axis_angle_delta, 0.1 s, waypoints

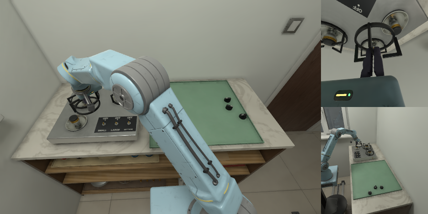R 506 495 1085, 24 23 -94, -70 71 0, 4. Base. Camera 20 181 1541, 68 -4 -73, -5 -100 0

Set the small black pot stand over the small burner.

position: -2.1 4.7 -1.7; rotation: 0.77 0.27 -0.57 0.6; gripper: 0.0
base: 0.0 0.0 0.0
